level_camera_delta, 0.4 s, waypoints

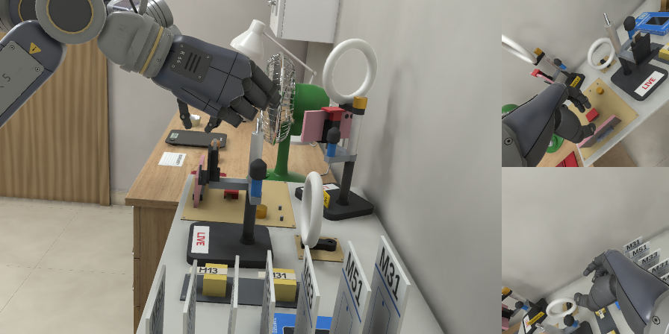R 17 127 596, 51 50 70, 81 0 -59, 23, tips 15 20 125, 15 73 126, 7 44 74, -10 40 66, -21 39 59. L -87 271 949, 0 100 -1, -98 0 17, 29, tips 15 -25 124, 24 -69 125, 6 -69 125, -10 -40 66, -21 -39 59. Camera 453, 3 35 94, 100 -9 0

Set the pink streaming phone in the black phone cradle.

R500500500t500500500i500500500m500500500r500500500l500500501 L502580567501479500501t500500500i499500500m500500500r500500500l500500500
